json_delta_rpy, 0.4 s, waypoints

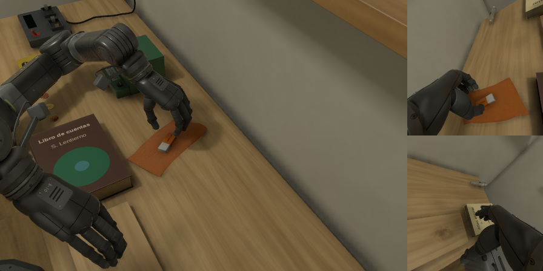R 515 30 160, -1 0 -100, 100 0 -1, 96, tips 15 -12 123, 21 106 124, 4 106 125, -13 107 122, -28 104 102. L 510 399 63, 3 -1 -100, -99 10 -3, 40, tips 15 -19 124, 21 -74 125, 4 -74 125, -12 -74 122, -27 -77 109. Camera 796 -258 726, -20 69 -70, 96 28 0

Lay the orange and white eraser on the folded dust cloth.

{"right": {"position": {"x": 0.2, "y": 0.0, "z": -0.2}}, "left": {"position": {"x": -10.3, "y": -5.6, "z": 42.8}, "grip": 0.53, "thumb": {"thumb_x": -0.1, "thumb_y": 6.3, "thumb_z": 0.1}, "index": {"index_x": 0.0, "index_y": -7.7, "index_z": 0.0}, "middle": {"middle_x": 0.0, "middle_y": -7.3, "middle_z": 0.0}, "ring": {"ring_x": 0.0, "ring_y": -7.6, "ring_z": 0.0}, "little": {"little_x": -0.2, "little_y": -6.5, "little_z": 0.0}}}
